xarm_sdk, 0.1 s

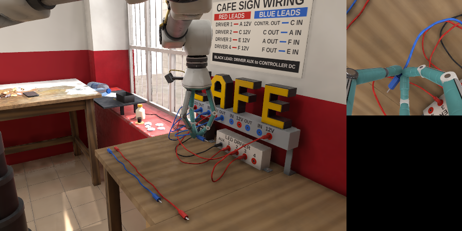R 544 -222 133, 3 0 -100, 98 19 2, 0, tips 0 -10 198, 2 2 199, -6 4 197. Base. Camera 54 -809 433, 54 78 -30, 82 -57 0
arm.set_servo_cartesian([543.7, -222.2, 133.5, 178.6, 0.4, 101.1])
arm.set_gripper_position(2)
arm.move_thumb(0.0, -10.4, 198.4)
arm.move_index(1.7, 1.7, 199.0)
arm.move_middle(-5.8, 4.0, 196.9)
base.move(0.0, 0.0, 0.0)

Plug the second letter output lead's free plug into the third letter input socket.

arm.set_servo_cartesian([563.2, -212.6, 142.0, 178.1, 1.1, 122.1])
arm.set_gripper_position(20)
arm.move_thumb(0.0, 2.5, 194.0)
arm.move_index(-14.2, -8.4, 190.7)
arm.move_middle(5.2, -3.0, 192.2)
